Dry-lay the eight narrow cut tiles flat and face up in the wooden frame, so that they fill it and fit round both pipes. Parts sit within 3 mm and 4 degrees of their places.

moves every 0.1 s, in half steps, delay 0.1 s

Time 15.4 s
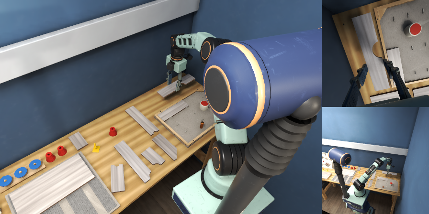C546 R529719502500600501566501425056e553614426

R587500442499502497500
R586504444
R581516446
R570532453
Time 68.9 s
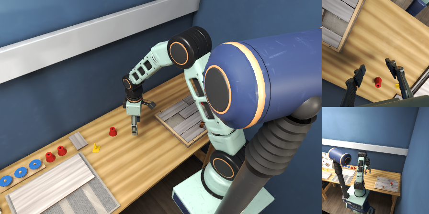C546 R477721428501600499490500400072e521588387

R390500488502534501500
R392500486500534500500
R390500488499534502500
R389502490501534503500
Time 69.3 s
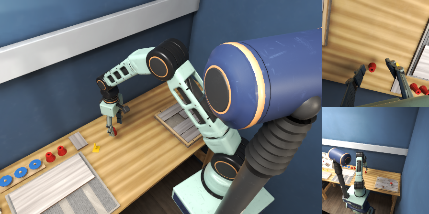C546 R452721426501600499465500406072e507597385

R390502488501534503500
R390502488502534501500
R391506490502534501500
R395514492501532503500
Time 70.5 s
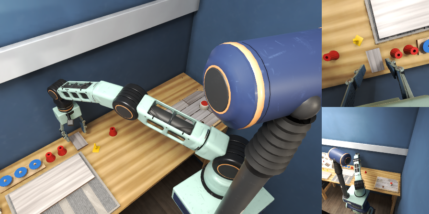C546 R407730421500600500425500434072e482635382

hold
R500516500
R500532500
R500544500
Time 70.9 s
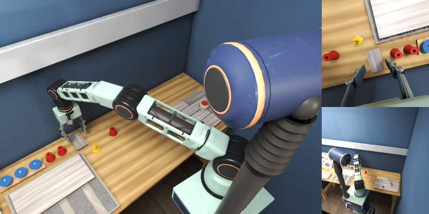C546 R407731421500600500425500434072e481636382

R500542500
R500532500
R500522500
R499510502
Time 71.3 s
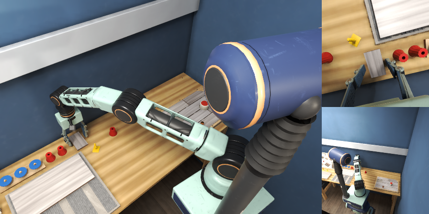C546 R407740421500600500425500434072e480641383

hold
R500500500
hold
R500500500500500500474
hold
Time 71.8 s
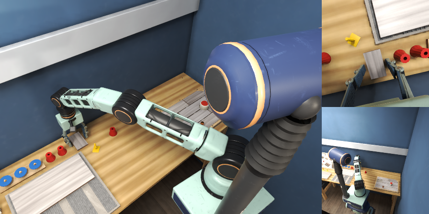C546 R407741421500600500425500434072e480642383

hold
hold
hold
hold
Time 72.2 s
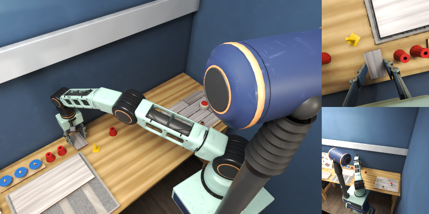C546 R407741421500600500425500434056e480642383

hold
hold
R500480500
R500456500
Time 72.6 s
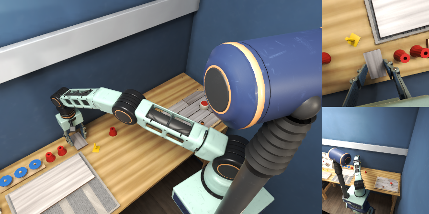C546 R407741421500600500425500434056e480642383

R502428501
R510416502500496500500
R538422512500486500500e524418492
R573444522501474498500
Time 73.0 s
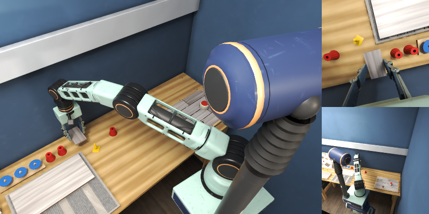C546 R408727422500600500426500433056e482632382

R592468527498466499500
R602482529498462499500
R604494529499462497500
R602498529501464498500
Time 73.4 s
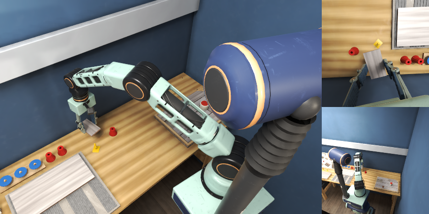C546 R426719427499600500444499417056e493611383

R600500528501462498500
R602498530499462497500
R604498531499462497500
R604500531501462498500
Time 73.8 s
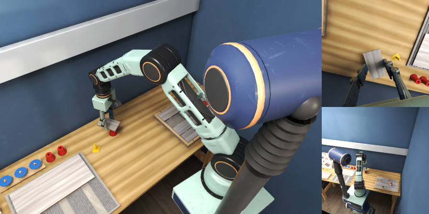C546 R449719433500600500470500405056e505600387

R602500529501462498500
R602498529498464499500
R602498530498464499500
R602498530501462498500
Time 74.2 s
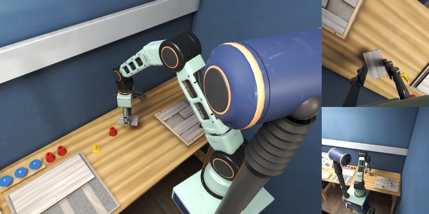C546 R472719440500600500498500400056e519592392

R602500531501462498500
R602500530500462500500
R604500531498462499500
R604498529499462497500
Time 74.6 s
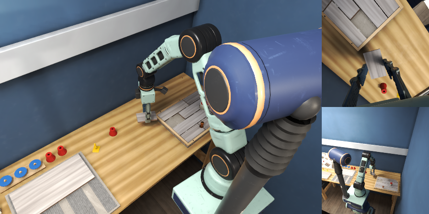C546 R494719446500600500527500404056e532588396

R604500529501462498500
R600504530500464500500
R598518529500464500500
R586534527501468498500
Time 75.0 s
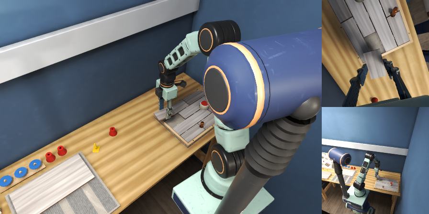C546 R517719452500600500553500415056e545586400

R552552515501482498500e512522532
R518560504e490528533
R500548500e486524527
R498532499e490516516
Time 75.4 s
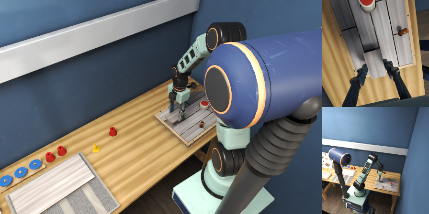C546 R529730456500600499565499424056e550591407

R500514500e495508507
hold
hold
hold
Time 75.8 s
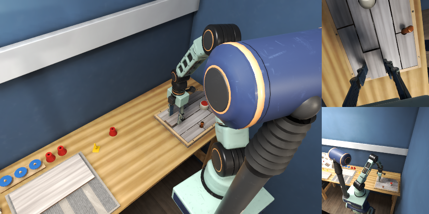C546 R529734456501600500565499424056e549593409

R500506500
R500512500
R500512500
R500508500
hold
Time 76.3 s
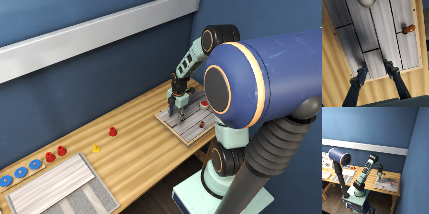C546 R529736456501600500565499424056e548594410

hold
hold
R500500500501500498516
hold
hold
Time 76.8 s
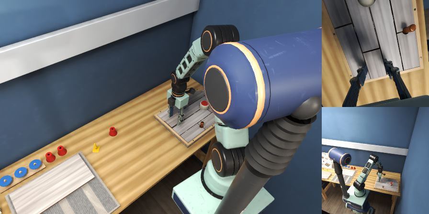C546 R529737456501600500565499424057e548594411

hold
hold
hold
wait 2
R500480500
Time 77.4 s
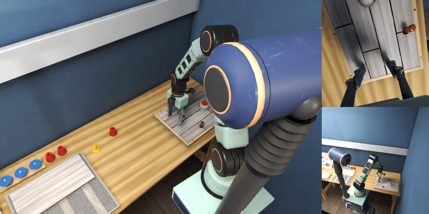C546 R529737456501600500565499424072e547594410

R500456500
R500428500
R504412501
R517400511
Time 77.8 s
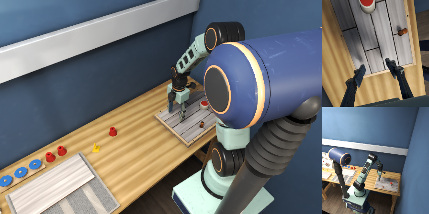C546 R529725456501600500565499424072e549589405

R536404519499500502500
R551414529
R561430533
R551450529
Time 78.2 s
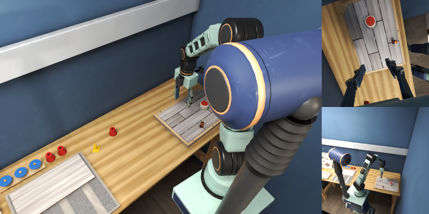C546 R537705460500600501565500424072e556581395

R536468519
R517484511
hold
hold
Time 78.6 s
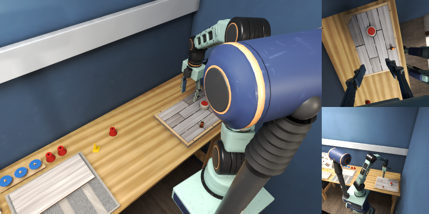C546 R544699464500600500565500424072e560580393

hold
hold
hold
hold
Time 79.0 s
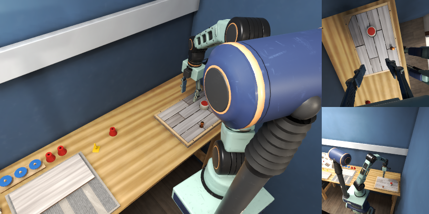C546 R544699464501600500565500424072e560580393

hold
hold
hold
hold
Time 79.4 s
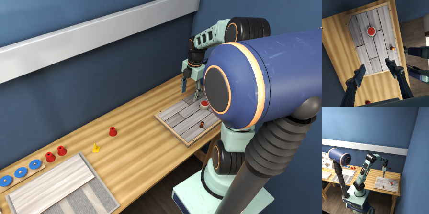C546 R544699464501600500565500424072e560580393

done
